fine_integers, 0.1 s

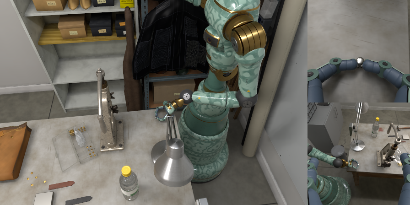R 358 -89 562, 0 87 -50, 100 2 5, 83, tips 0 -50 96, 0 49 97. L 354 151 8, 86 15 -50, 17 -99 0, 5, tips 0 9 84, 0 -6 85. Camera 489 750 832, -13 -64 -76, -98 20 1
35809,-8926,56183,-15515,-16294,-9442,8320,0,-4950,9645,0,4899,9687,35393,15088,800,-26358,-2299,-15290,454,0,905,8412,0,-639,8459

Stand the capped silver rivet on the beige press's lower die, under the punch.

35802,-8916,56186,-15522,-16304,-9435,8320,0,-4950,9645,0,4898,9687,35439,15142,1137,-26356,-2300,-15293,0,0,600,8356,0,-239,8317
